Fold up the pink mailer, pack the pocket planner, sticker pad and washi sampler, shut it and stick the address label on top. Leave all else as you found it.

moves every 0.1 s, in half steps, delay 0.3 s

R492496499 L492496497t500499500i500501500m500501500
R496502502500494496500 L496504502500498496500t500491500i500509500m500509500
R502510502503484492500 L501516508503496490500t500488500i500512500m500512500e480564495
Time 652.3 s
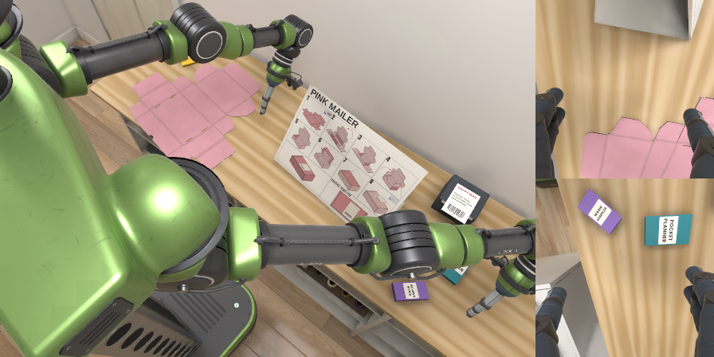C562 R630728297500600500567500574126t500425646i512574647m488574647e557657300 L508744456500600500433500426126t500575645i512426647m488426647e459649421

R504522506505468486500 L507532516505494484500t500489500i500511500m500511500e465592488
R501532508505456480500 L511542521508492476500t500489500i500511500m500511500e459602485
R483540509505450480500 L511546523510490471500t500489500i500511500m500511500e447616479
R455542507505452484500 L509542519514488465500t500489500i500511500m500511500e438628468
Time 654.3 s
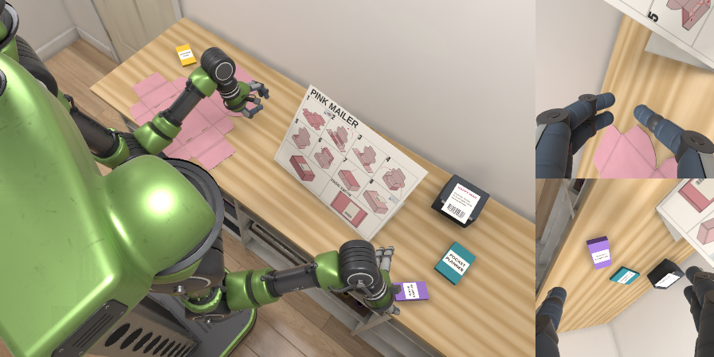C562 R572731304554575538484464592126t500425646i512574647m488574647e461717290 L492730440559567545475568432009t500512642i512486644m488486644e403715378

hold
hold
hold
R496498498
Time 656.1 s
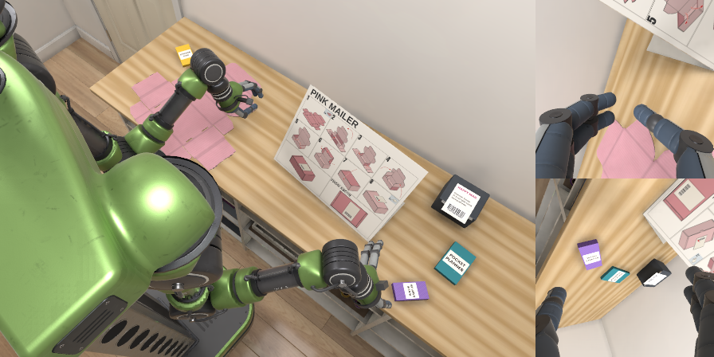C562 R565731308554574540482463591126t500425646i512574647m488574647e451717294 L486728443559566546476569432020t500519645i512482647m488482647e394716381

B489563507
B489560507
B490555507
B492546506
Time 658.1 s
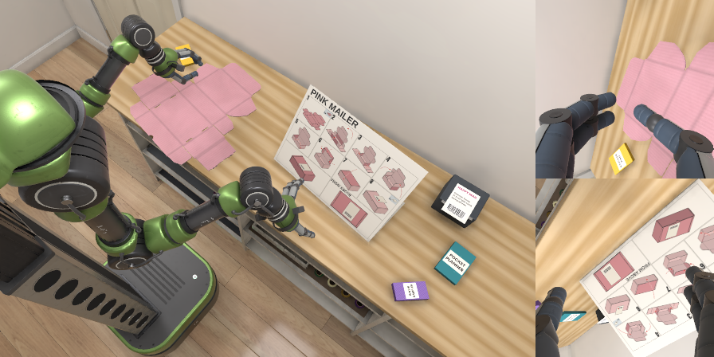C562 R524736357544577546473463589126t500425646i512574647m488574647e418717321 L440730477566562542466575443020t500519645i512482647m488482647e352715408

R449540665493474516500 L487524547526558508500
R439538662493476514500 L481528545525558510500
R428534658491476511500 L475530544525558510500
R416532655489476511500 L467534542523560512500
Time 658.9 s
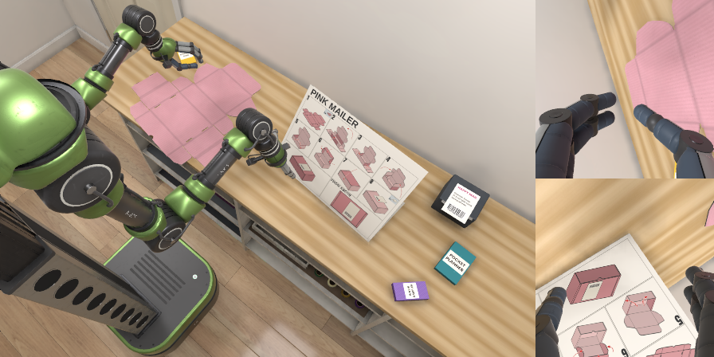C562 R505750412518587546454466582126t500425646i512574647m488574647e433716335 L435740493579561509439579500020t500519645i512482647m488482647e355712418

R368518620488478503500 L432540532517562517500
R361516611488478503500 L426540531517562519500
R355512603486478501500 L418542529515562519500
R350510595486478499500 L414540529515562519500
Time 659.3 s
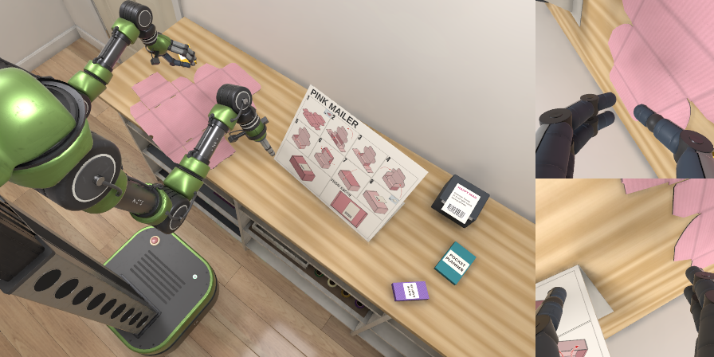C562 R485754433511591541445471578126t500425646i512574647m488574647e434714345 L426746498573568490437572528020t500519645i512482647m488482647e355710424

R348508582486478497500 L412538526511560519500
R353506569488480497500 L414536523511556519500
R370504552490482497500 L423528519507548516500
R395502537494486498500 L435524514507538514500
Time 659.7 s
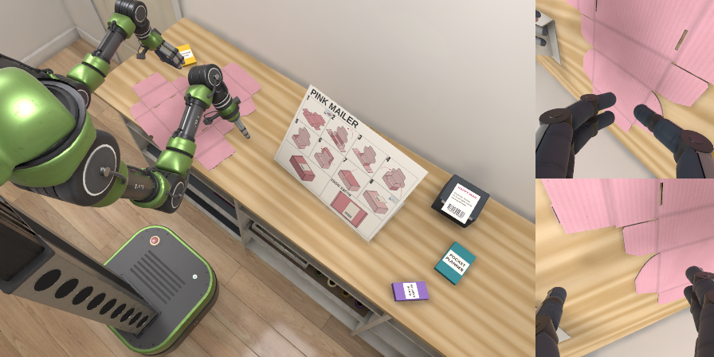C562 R464756447507593535437477574126t500425646i512574647m488574647e430711356 L414753502561575474443564551020t500519645i512482647m488482647e354708429

R433500520496490500500 L457512509503524510500
R465498510 L478506503
hold
hold
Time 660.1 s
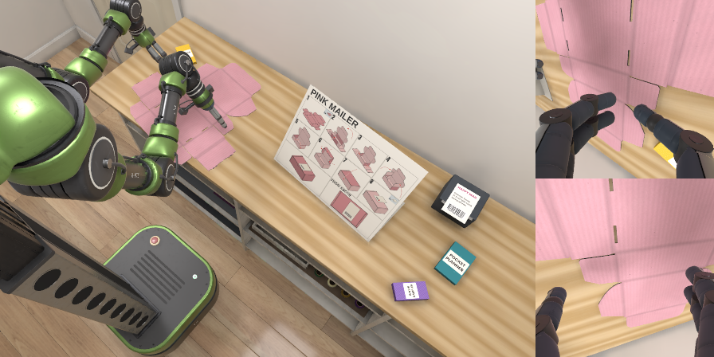C562 R446757454506595531431481569126t500425646i512574647m488574647e425708363 L402757506548580464452558566020t500519645i512482647m488482647e353707433

hold
hold
hold
R502498496 L502498496
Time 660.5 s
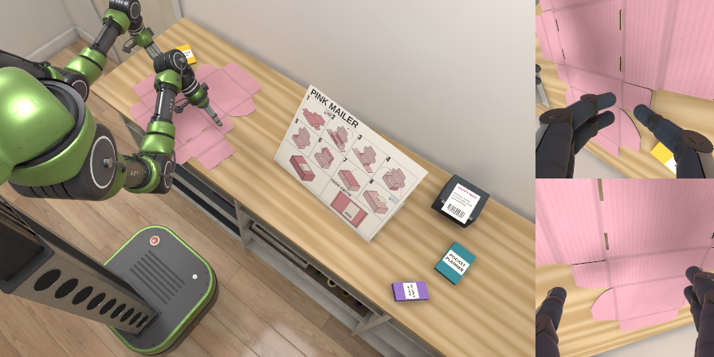C562 R445757455505595531430481569126t500425646i512574647m488574647e424708363 L401758506546581464452557567020t500519645i512482647m488482647e353707433

hold
R504498496
hold
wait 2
R516514499498502500500 L510512507
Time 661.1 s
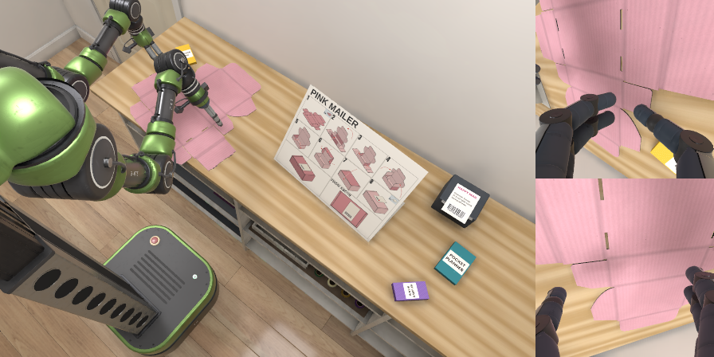C562 R445757455505595531430481569126t500425646i512574647m488574647e425708363 L402758506546581464452557567020t500519645i512482647m488482647e353707433

R534532500496504502500 L519530515502500500500
R548560501492504501500 L527558522
R550580503490506501500 L527578524
R538584500492504501500 L519582515502498500500
R518576499 L510570507
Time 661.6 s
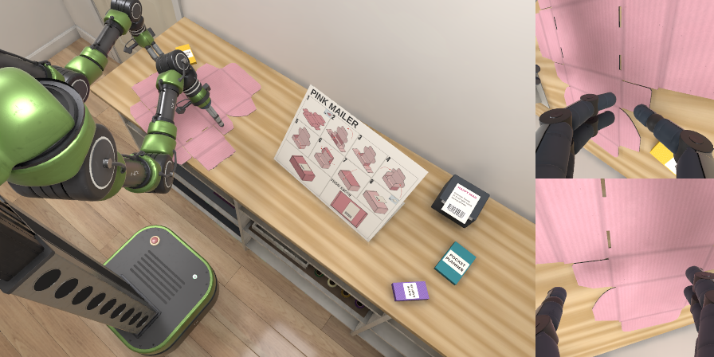C562 R448759455505595530431482570126t500425646i512574647m488574647e426707365 L403760507546581464452557567020t500519645i512482647m488482647e354705436

R494552498 L501548486
R476530494 L496526472
R473512490500496500500 L491512455502496500500
R479506483500492500500 L487506445500492500500
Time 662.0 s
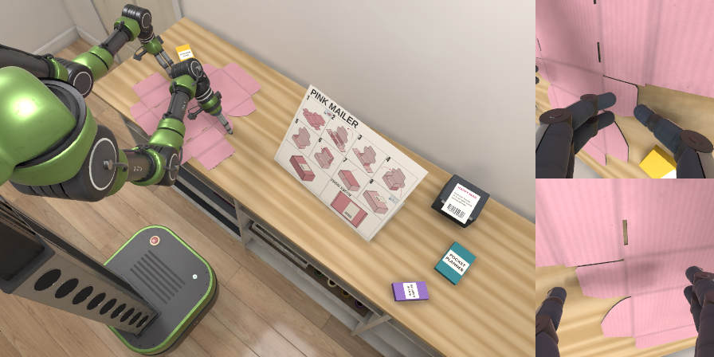C562 R454773456505597525432484572126t500425646i512574647m488574647e428705369 L406773510546581464452557567020t500519645i512482647m488482647e356703439

R489504479500488500500 L484504439500488500500t500503501
R498504476500484500500 L480504439498484500500t500504502
R502504474500482502500t500502501 L476504436498482500500t500505502
R504504472500482502500 L474504438498482500500t500506502
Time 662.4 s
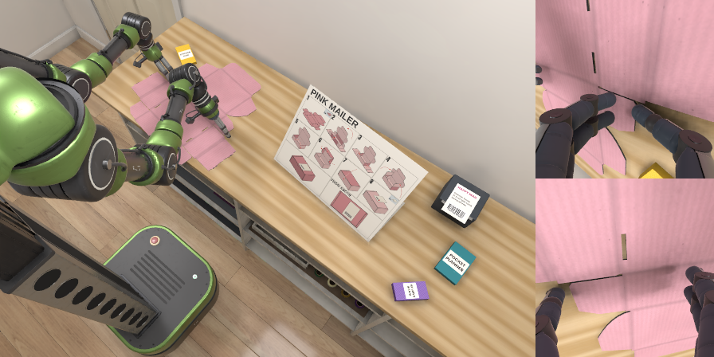C562 R450775454505597525430485570126t500424645i512574647m488574647e426706367 L405775504547582466450556566017t500516644i512482647m488482647e353708431

R504504472502484502500 L476504440498484500500t500507502
R504504476502486502500 L481504449498486500500
R503504482 L486504463t500508502
Lt500508502
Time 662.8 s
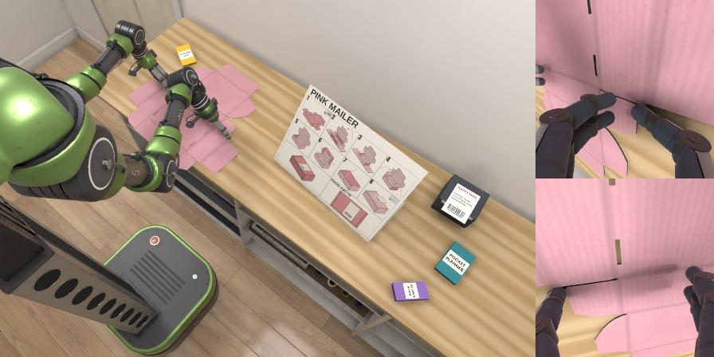C562 R450775451503597525423486563126t500425646i512574647m488574647e426708362 L401775495551581472444556561017t500516645i512482647m488482647e349712420

L497504486t500508502
Rt500499500 Lt500509503
hold
Rt500499499
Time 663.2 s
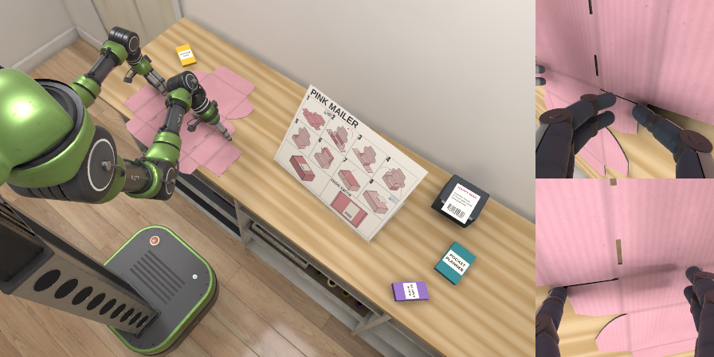C562 R450775449502597525421486560126t500426646i512574647m488574647e426709360 L399775491552581474441556558018t500517645i512482647m488482647e347714416

R502496494504500500500 L502496496498500502500t500509503
R502484496506500496500 L506478504498500504500
R483478491511502489500 L519466513497500508500t500509502
R445480484518506477500 L539458523495498514500t500508501
R410488472524508467500 L557462522493498518500t500498499
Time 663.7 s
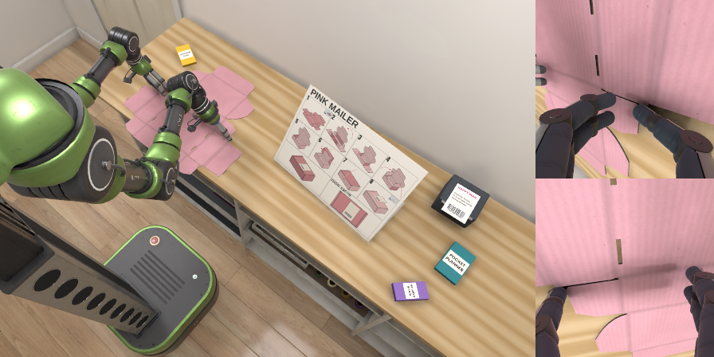C562 R450775449502597526421486560126t500425645i512574647m488574647e426710359 L399774491552581473441557558020t500518646i512482647m488482647e347714416

R390496461527510460500 L569470516493498520500t500494499
R403506458531508462500 L574480509495500518500t500493499
R430522459530506468500 L574486505495500514500t500496499
R460532467525504478500 L558492500497500510500
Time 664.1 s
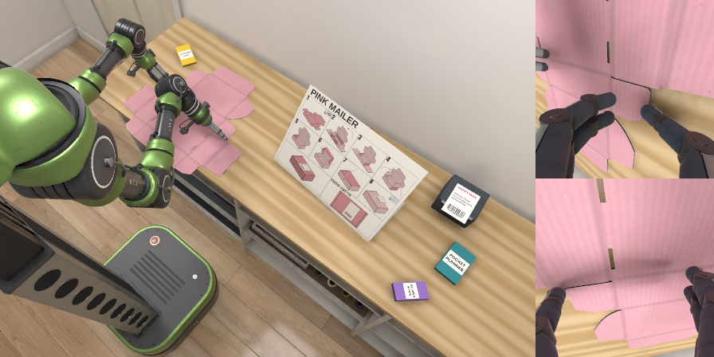C562 R440772446518592536421492561126t500425645i512574647m488574647e421713351 L407769495545584471436553555024t500523647i512482647m488482647e353711424

R481530481 L538496498
R493526490508500495500
R498522496
R500522496t500501501 L500498498
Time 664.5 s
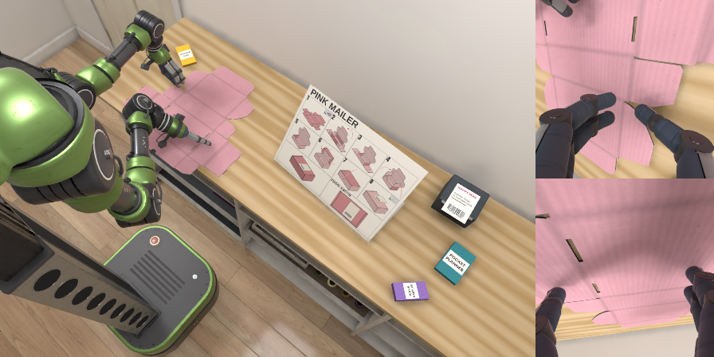C562 R431775442532582547422495563126t500425645i512574647m488574647e417715343 L416767495540587469433550554020t500519646i512482647m488482647e360707430

R500522494
hold
hold
Rt500503502
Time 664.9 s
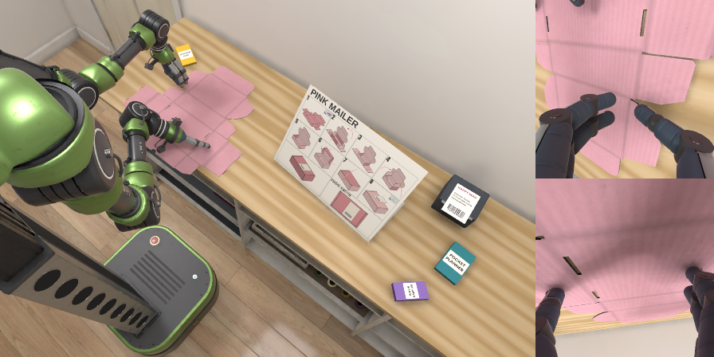C562 R431776442534580549422495563126t500423645i512573647m488574647e417715343 L417767495539587469432550554020t500519646i512482647m488482647e361706430

Ri500501500
Ri500502500 L500500502
R502524494t500504501
Ri500502499
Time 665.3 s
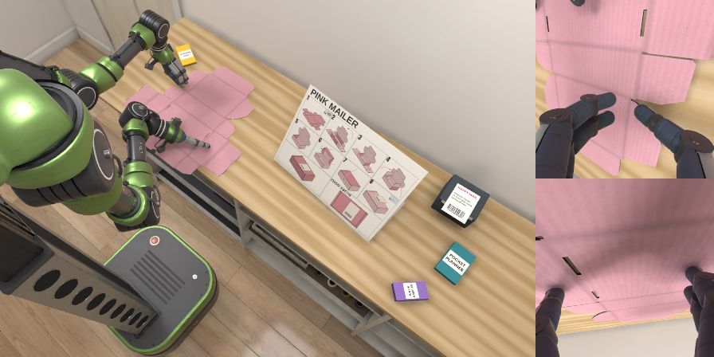C562 R431776442534580549422495563126t500423645i512573647m488574647e417715343 L417767495539587469432550554020t500519646i512482647m488482647e361706430

Rt500504501
hold
Rt500505502
hold
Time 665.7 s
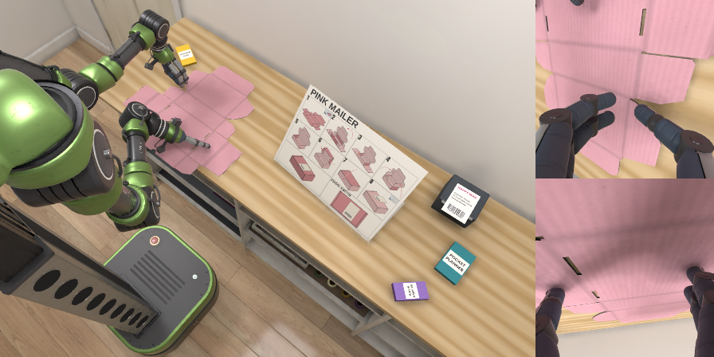C562 R431776441535580549422495563126t500424645i512575646m488574647e417715343 L417767495539587469432550554020t500519646i512482647m488482647e361706430

L500500500
Rt500505502i500499500 L504510504
L507522508
Rt500506502i500499501 L511530513498502502500
L511532513
Rt500506503 L512530507
Rt500506503i500498501 L510526501500500500500
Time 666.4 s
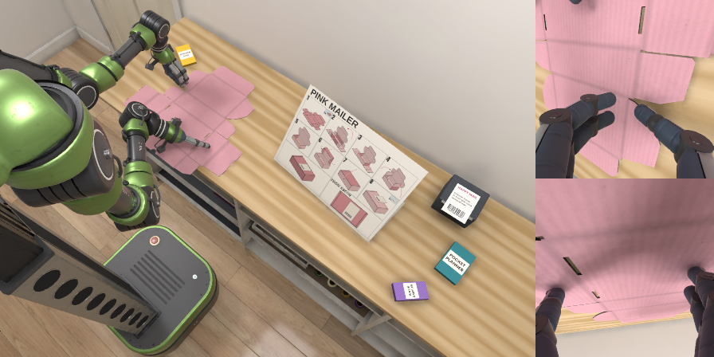C562 R431776441535580549422496563126t500424645i512575646m488574647e417715343 L418770497539587469432550554020t500519646i512482647m488482647e362705432

L508518493
Ri500498501 L509510487
Rt500507503i500497501 L511504483
L513502481
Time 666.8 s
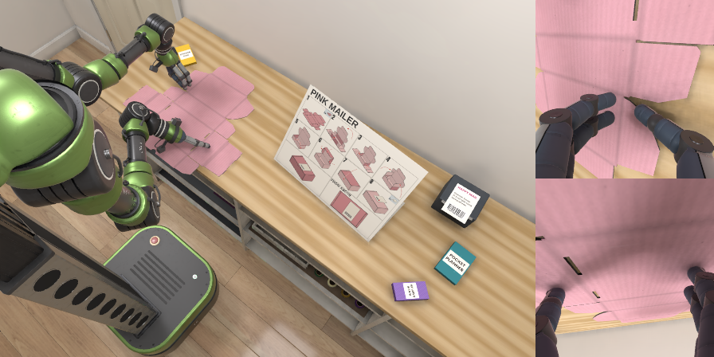C562 R431776441535580549422495563126t500424645i512575646m488574647e417715343 L420774497538587468433550554020t500519646i512482647m488482647e364703434

L513502483
Rt500508503 L515502483
L513502487500500498500
L509500489502500496500
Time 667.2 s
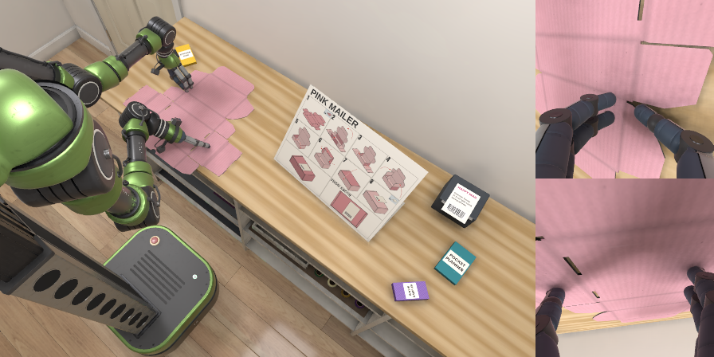C562 R431776441535580549422495563126t500424645i512575646m488574647e417715343 L421774495538587469432549554021t500520645i512482647m488482647e364704432

L505498488511500489500t500497500
Rt500509504i500497502 L501492486519500481500t500495500
L499486484528500476500t500494499
Ri500496502 L495480482534502470500
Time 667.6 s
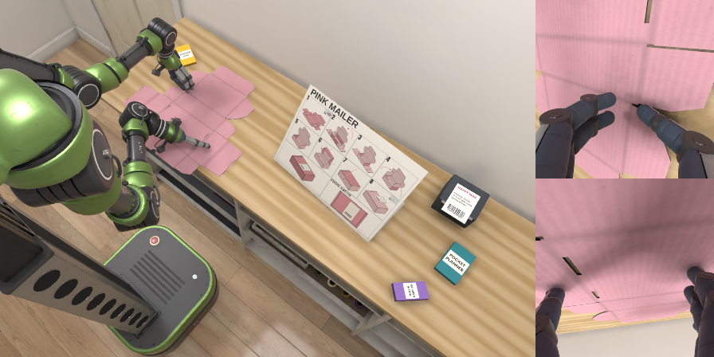C562 R431776441535580549422495563126t500424645i512575646m488574647e417715343 L422774494539587471433549556024t500523646i512482647m488482647e363706430

Rt500509503 L493474480536502468500t500491498
Rt500510503 L489472477538502466500t500490497
L487472477538500466500t500488497
L488474475540500465500t500487496
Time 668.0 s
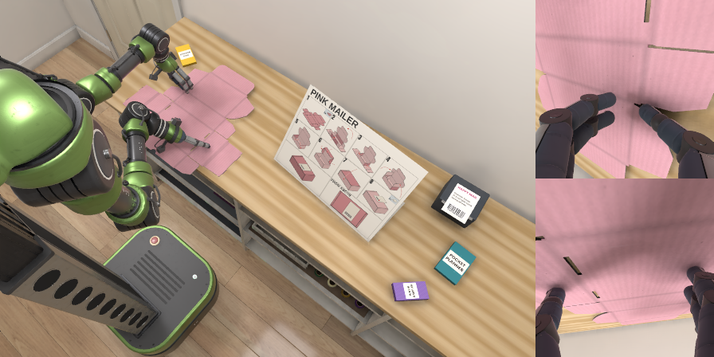C562 R431776441535580549422495563126t500424645i512575647m488574647e417715343 L421771493551585485440548564026t500525647i512482647m488482647e355712418

Ri500495502 L486474473540500465500t500486496
Rt500510504 L484474471540500465500t500486495
L484476469540500467500t500485495
Ri500494501 L482480469540500467500t500484495
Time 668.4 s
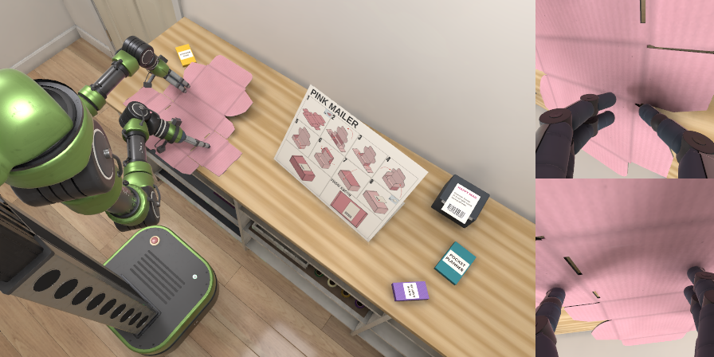C562 R431776441535580549422495563126t500424645i512575646m488574647e417715343 L419768491564577501447543573025t500524647i512482647m488482647e344717403

Rt500511504 L484486469538500466500t500484495
L484488469536502470500t500484494
Rt500512505i500494502 L490492473525502478500t500484494
Lt500483494
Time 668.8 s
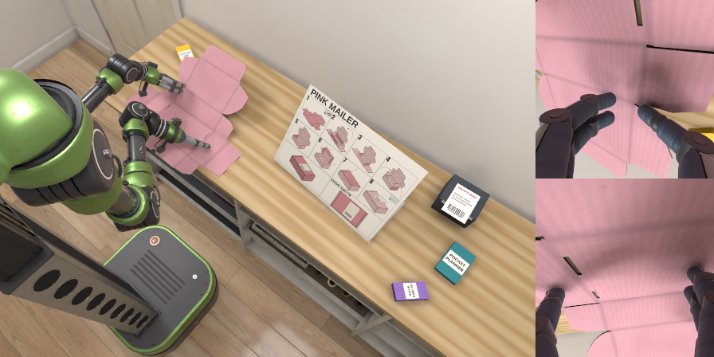C562 R431776441535580549422495563126t500423645i512575646m488574647e417715343 L416764487578559519455534583023t500522646i512482647m488482647e335717389

Rt500513505i500494503 Lt500483494
hold
Ri500493503
Ri500493503 Lt500482493
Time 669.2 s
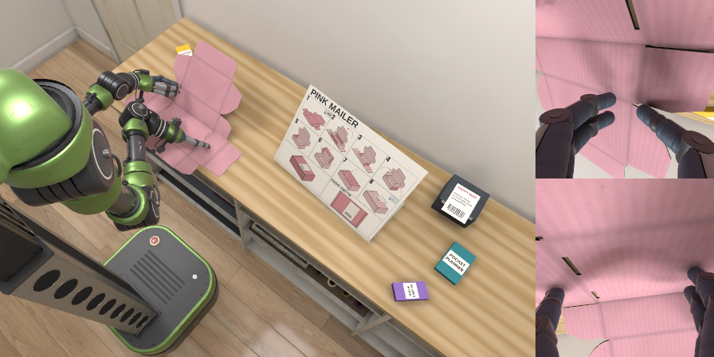C562 R431776441535580549423496563126t500423645i512575646m488574647e417715343 L414763485584549525458528586023t500522646i512482647m488482647e331717383

Rt500514505 L496500502490504503500t500490495i500491500m500491500
L481496519475512508500t500501496i500483500m500483500
Ri500493503 L470496534459518511500t500508497i500482500m500482500
L465496546447524511500t500513499
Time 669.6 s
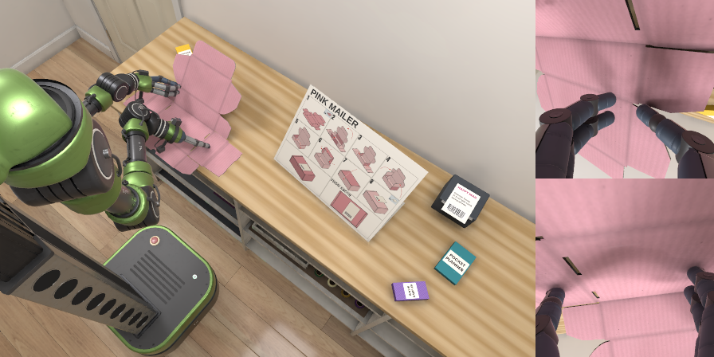C562 R431776441535580549422496563126t500424645i512575646m488574647e417715343 L414763485584550523459529586025t500520645i512478647m488478647e331717383

Ri500491504 L470498554441526508500t500516502
Rt500513504 L478500559437526508500t500512503
Ri500490504 L484504559437524506500
L490506557437524506500
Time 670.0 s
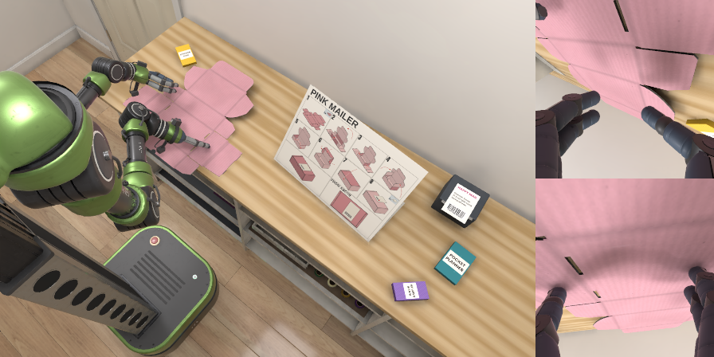C562 R431776441535580549422496563126t500425646i512576646m488574647e417715343 L409763492582557499466550579054t500534644i512463647m488463647e338717395

Ri500489504 L497510548437522508500
L502512538437518510500t500501500
Ri500488504 L506518526437514512500
Rt500513505 L507524518439510512500
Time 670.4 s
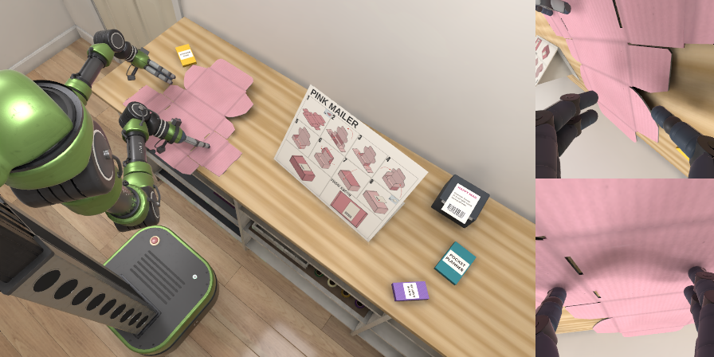C562 R431776441535580549422496563126t500425645i512576646m488574647e417715343 L407764499579555472473571564059t500539646i512463647m488463647e345713421

L513526509445506513500
Ri500488504 L527518492455504513500
L544508473467502512500
Ri500488503 L559502456
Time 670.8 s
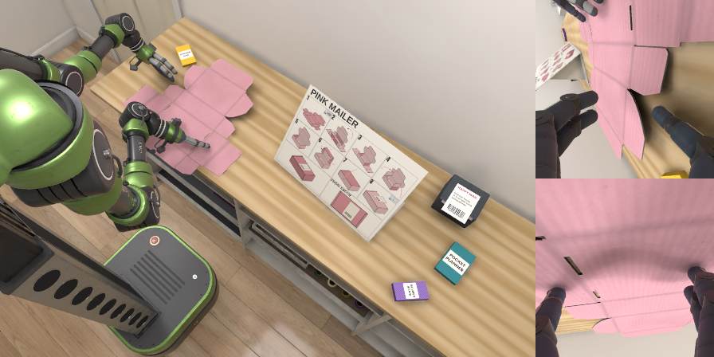C562 R431776441535580549422496563126t500424645i512575646m488574647e417715343 L408767502573546450472588539059t500539645i512463647m488463647e351701444

L565500448492500505500
Rt500515505 L566500446
Ri500487504 L557494450502500498500
L537484456515500489500
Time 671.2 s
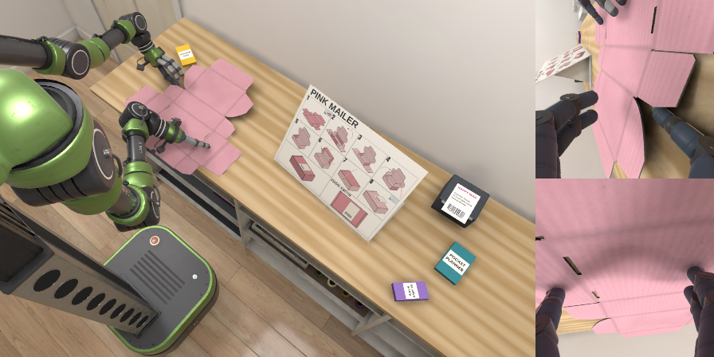C562 R431776441535580549422496563126t500424645i512575646m488574647e417715343 L416768497570542443467591527060t500539645i512463647m488463647e357696449

L515470461527500478500
Rt500515505i500486505 L487456457540500469500t500499500
R500522496 L469450448549500461500
R498522496504500500500 L454452435553500455500t500498500
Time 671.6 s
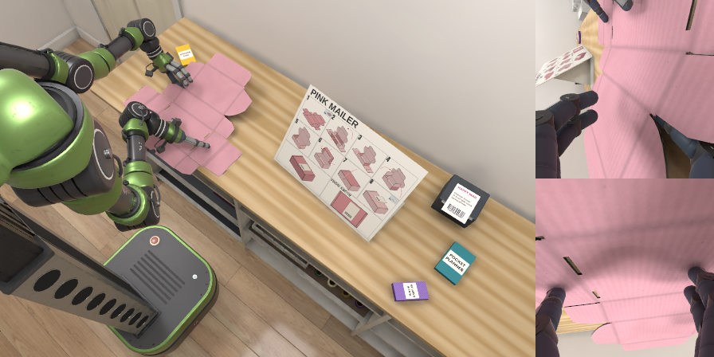C562 R431776441535580548422496563126t500424645i512575646m488574647e417715343 L423766489573543446473590534061t500540645i512463647m488463647e356703438

R498522494510500497500i500485505 L447460426557500452500
R498522494514502495500 L441476420557500452500t500497500
R498524494514502493500i500485506 L441492422555500453500
R498524494514502493500t500516506 L445508426551498457500t500496500
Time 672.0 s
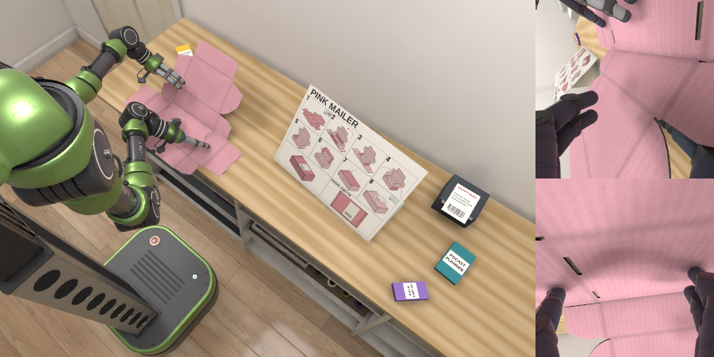C562 R431776441537578551422495563126t500424645i512575646m488574647e417715342 L416759481582538458494580560061t500541645i512463647m488463647e345714415

R498524494512502495500 L450520435547498461500
R498524496508502497500t500516505i500485505 L459528445540498467500t500495500
Ri500484505 L467530458532500472500
R500524498 L476528470523498479500t500495500
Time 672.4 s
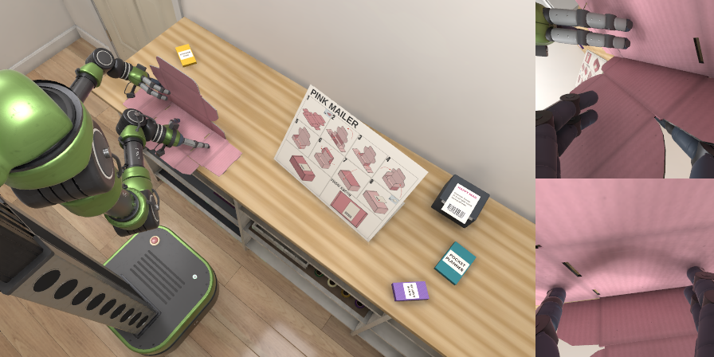C562 R430776441541572557422495563126t500425646i512575647m488574647e417716340 L409758471589530466509562578061t500541645i512463647m488463647e337717393

L483522481515498487500t500495500
R502524498t500513504 L491516489
Ri500484504
hold
